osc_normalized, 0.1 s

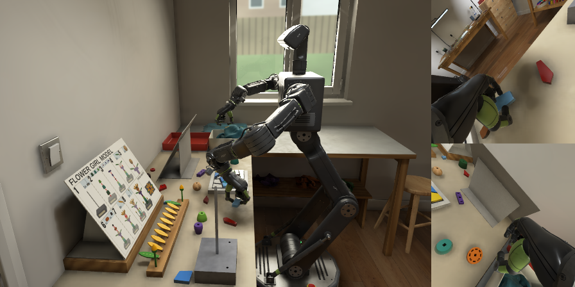R 396 -298 966, 1 0 -100, 95 32 1, 21, tips 16 21 107, 17 72 108, 6 43 74, -10 40 66, -22 39 60. L 295 322 790, 0 0 -100, 94 -33 0, 15, tips 18 -26 106, 17 -67 107, 7 -43 65, -9 -41 58, -21 -41 53. Base. Camera 249 1473 1438, 11 -94 -31, -99 -11 -2

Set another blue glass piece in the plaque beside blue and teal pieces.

[0.000, 0.000, 0.000, 0.000, 0.000, 0.000, 0.55, 0.000, 0.000, 0.000, 0.000, 0.000, 0.000, 0.000, 0.000, 0.000, 0.000, 0.000, 0.000, 0.000, 0.000, 0.000, 0.017, -0.033, 0.035, 0.001, 0.000, 0.156, 1.00, 0.000, 0.000, 0.000, 0.000, 0.000, 0.000, 0.000, 0.000, 0.000, 0.000, 0.000, 0.000, 0.000, 0.000, 0.000, 0.000, 0.000, 0.000]
